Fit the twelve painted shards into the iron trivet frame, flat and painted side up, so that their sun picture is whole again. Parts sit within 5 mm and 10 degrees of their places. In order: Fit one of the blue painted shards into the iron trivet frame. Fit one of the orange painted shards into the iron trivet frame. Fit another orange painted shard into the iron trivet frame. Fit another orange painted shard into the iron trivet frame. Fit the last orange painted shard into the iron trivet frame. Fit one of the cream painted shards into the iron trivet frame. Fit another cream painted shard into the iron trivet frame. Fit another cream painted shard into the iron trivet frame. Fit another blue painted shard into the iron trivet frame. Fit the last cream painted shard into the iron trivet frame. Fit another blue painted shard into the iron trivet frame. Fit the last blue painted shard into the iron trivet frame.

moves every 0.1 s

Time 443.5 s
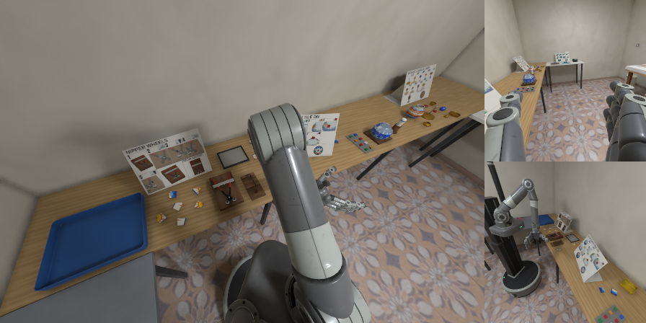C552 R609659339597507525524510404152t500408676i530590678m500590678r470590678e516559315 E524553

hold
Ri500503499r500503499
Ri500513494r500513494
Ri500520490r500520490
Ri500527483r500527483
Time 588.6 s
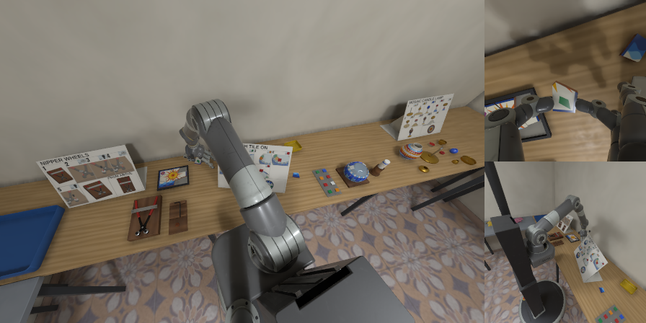C552 R425715416492599511600508497035t500469658i530601674m500527660r470599674e476579353 E475553

R491492480508472501500i500497501r500496502e506480491
R490494482508471500500
R488495483507469498500
R487496486507468497500t500511495i500497501m500484494r500498501
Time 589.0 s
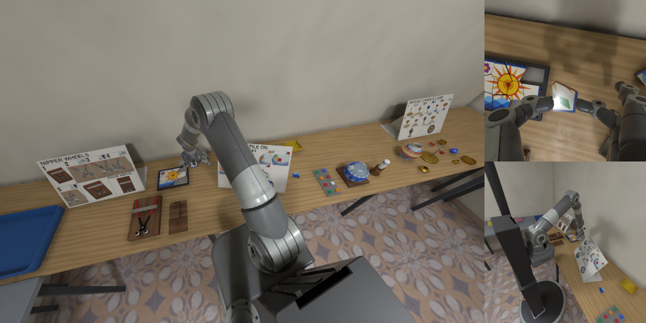C552 R420712408486597519590505543035t500469658i530598675m500527660r470596676e478571349 E475553

R486498488506468496500
R486499491505468495500
R484500494503468494500
R484501497502468492500
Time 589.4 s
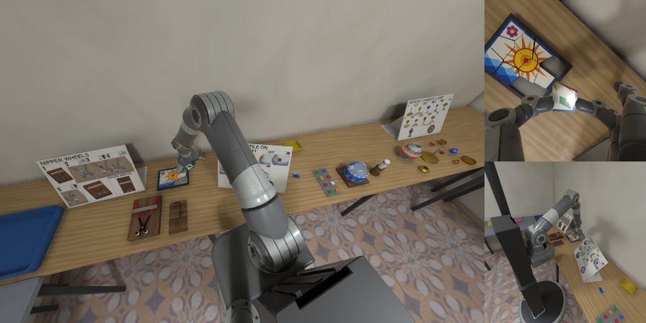C552 R414711404483597518557494582035t500469658i530595676m500527661r470595676e478572350 E475553

R483502500500469491500
R483502502499470492500e501522514
R484504505498472492500e499526514
R485505507497474492500
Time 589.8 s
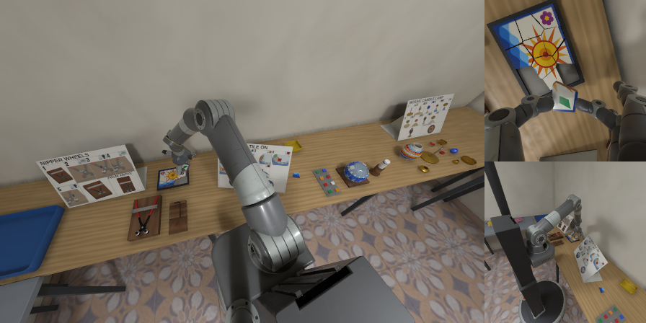C552 R406713404490599511513490599035t500469658i530595676m500527661r470595677e477581355 E475553

R485507508496477493500
R485509509495479494500
R487511510496483495500
R489513509497487496500
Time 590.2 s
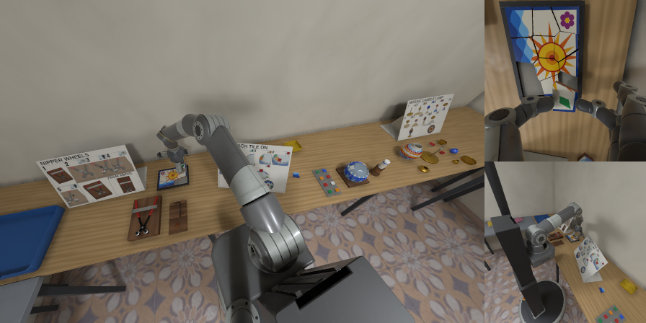C552 R400717408497600502480497598034t500469658i530595676m500527661r470595677e472597358 E475553

R493515507498493497500
R496515504
R499509502500500500500
R500502501
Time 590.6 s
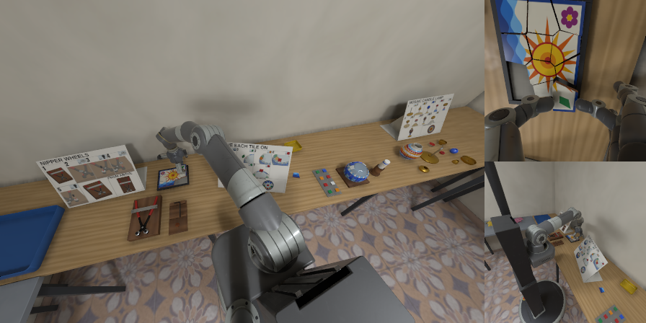C552 R398723410500600500474500597034t500469658i530595676m500527661r470595677e468607358 E475553

hold
hold
R500503500501498498500
R500506499502497495500
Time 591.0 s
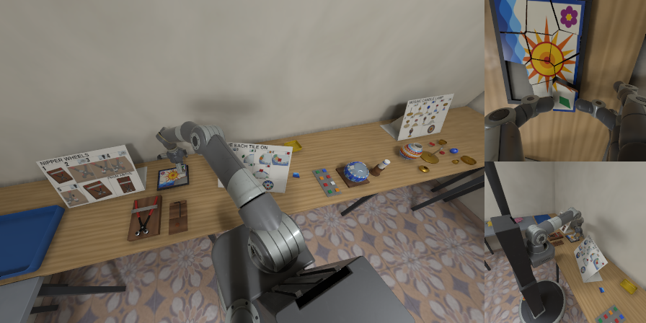C552 R398723410501600500473500596034t500469658i530595676m500527661r470595677e467607358 E475553

R499507499
R499506500
R500504500
R500503499
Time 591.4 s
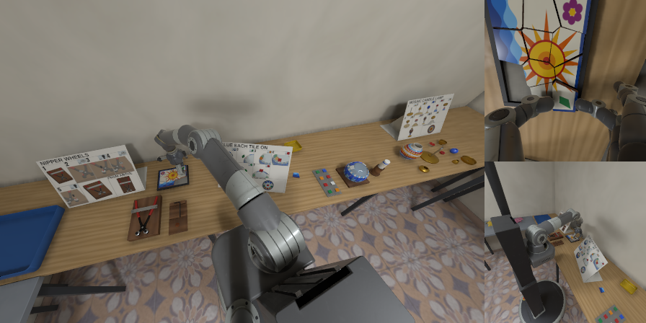C552 R398726410504600502472500596034t500469658i530595676m500527661r470595677e465610356 E475553

R499503499
R499502499
R500501500
R500501500
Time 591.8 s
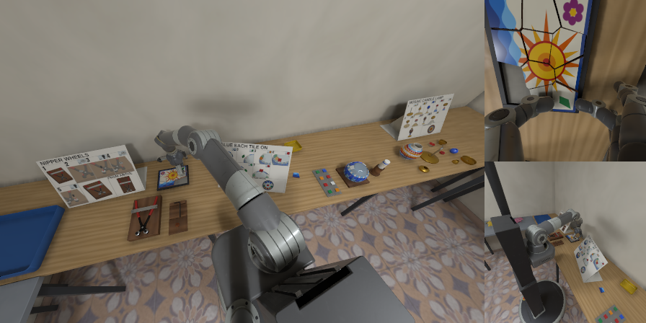C552 R398727410504600502472500596034t500469658i530595676m500527661r470595677e465611356 E475553

hold
hold
hold
Rt500505498m500492497
Rt500501500m500499500
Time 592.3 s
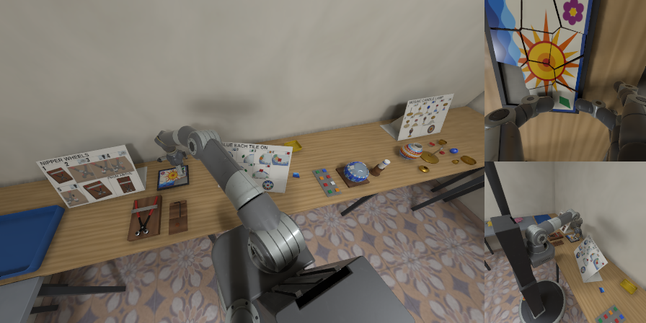C552 R398727410504600502472500596035t500469658i530595676m500527661r470595677e464611356 E475553

Rt500498500m500502500
Rt500497500m500503500
Rt500495500m500505500
Ri500514493m500505500r500515492
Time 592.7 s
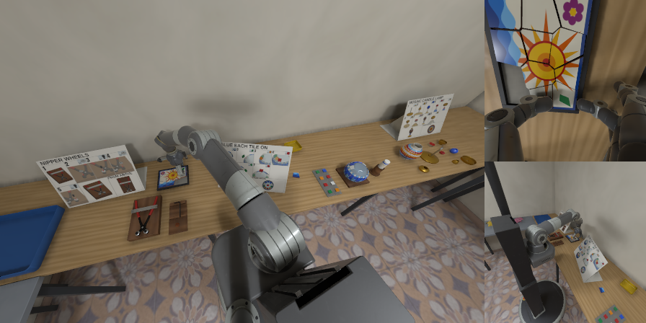C552 R398727410504600502472500596041t500466658i530596676m500531661r470595676e465611356 E475553

Rt500498499i500517491m500503499r500520488
Ri500516490r500521487
Ri500515489r500515489
Ri500513490r500510492
